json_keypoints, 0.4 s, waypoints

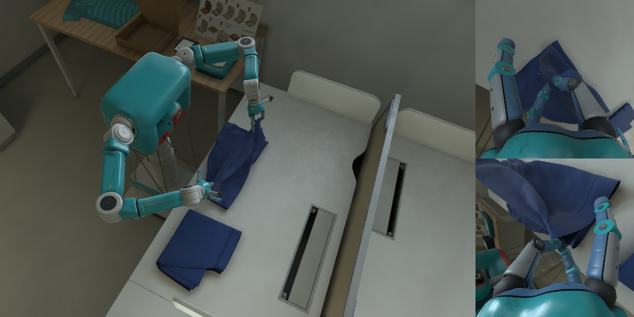R 457 -227 126, 5 68 -73, -50 -61 -61, 0, tips 0 5 118, 75 0 122, 0 11 125, -83 0 119. L 513 200 165, 30 -3 -95, 95 3 30, 0, tips 0 3 122, 76 0 122, 0 -11 121, -75 0 122. Base. Camera 776 -820 1392, -18 52 -84, 91 42 7
{"right": {"points": [450.4, -308.5, 213.2, 461.9, -220.4, 132.0, 451.9, -232.6, 119.7], "thumb": [0.0, 4.9, 118.1], "index": [75.4, 0.0, 122.2], "middle": [0.0, 10.6, 124.6], "ring": [-83.1, 0.0, 118.8]}, "left": {"points": [476.9, 203.2, 279.6, 522.4, 200.5, 168.2, 503.3, 199.8, 162.2], "thumb": [0.0, 2.5, 122.1], "index": [75.6, 0.0, 122.1], "middle": [0.0, -10.5, 121.3], "ring": [-75.3, 0.0, 121.6]}, "base": [0.0, 0.0, 0.000]}

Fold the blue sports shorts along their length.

{"right": {"points": [484.1, -312.2, 229.9, 497.5, -223.6, 149.4, 484.4, -233.9, 138.4], "thumb": [0.0, 26.2, 97.4], "index": [75.0, 0.0, 121.4], "middle": [0.0, -31.9, 79.4], "ring": [-84.7, 0.0, 117.4]}, "left": {"points": [526.8, 198.2, 298.9, 573.8, 195.7, 188.1, 554.8, 195.0, 181.8], "thumb": [0.0, -26.4, 94.7], "index": [75.5, 0.0, 122.2], "middle": [0.0, 28.0, 84.5], "ring": [-74.9, 0.0, 121.7]}, "base": [0.3, 0.0, -0.001]}
